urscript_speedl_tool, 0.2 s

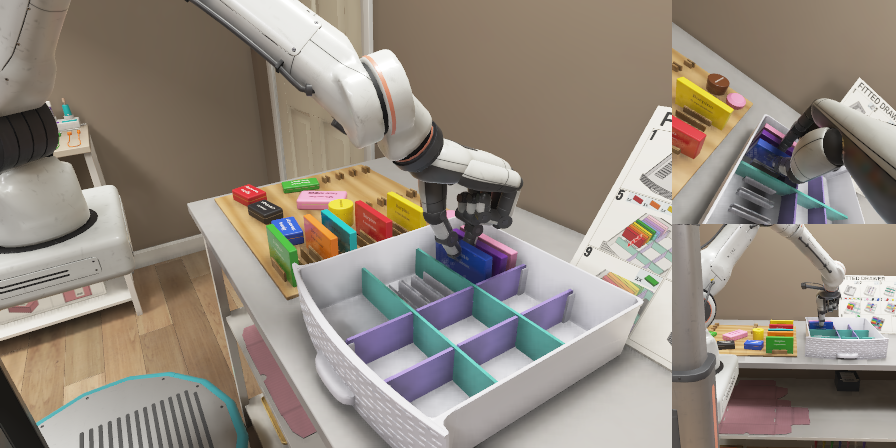R 173 323 560, 13 99 7, 88 -15 45, 0, tips 22 51 177, 23 81 178, 9 65 89, -14 61 80, -31 60 72. Base. Camera 406, -2 45 89, 100 5 0

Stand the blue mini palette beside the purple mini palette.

speedl(in_tool([0.002, -0.008, 0.001, 0.00, 0.00, 0.00]), a=5)
rq_move(255)
set_thumb([-0.001, -0.050, 0.016])
set_index([-0.005, 0.040, 0.015])
set_middle([0.000, 0.000, 0.000])
set_ring([0.000, 0.000, 0.000])
set_little([0.000, 0.000, 0.000])
set_base([0.000, 0.000, 0.00])
